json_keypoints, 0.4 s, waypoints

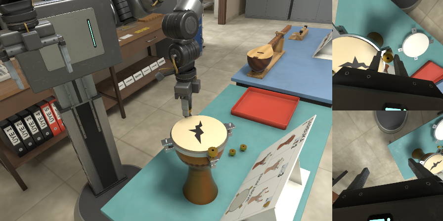R 360 -143 545, 0 0 -100, 0 100 0, 110. L 466 226 310, 0 0 -100, -56 83 0, 35. Base. Camera 989 -207 780, -69 45 -57, 60 79 -10
{"right": {"points": [359.5, -143.2, 665.1, 359.6, -208.0, 545.0, 359.6, -78.0, 545.2]}, "left": {"points": [466.0, 226.3, 429.9, 450.9, 249.0, 309.9, 481.5, 203.6, 309.9]}, "base": [0.0, 0.0, 0.000]}

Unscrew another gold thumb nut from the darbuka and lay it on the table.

{"right": {"points": [359.4, -143.1, 665.2, 359.6, -207.8, 545.0, 359.6, -77.8, 545.3]}, "left": {"points": [466.2, 226.4, 429.9, 455.5, 242.3, 309.9, 477.0, 210.6, 309.9]}}
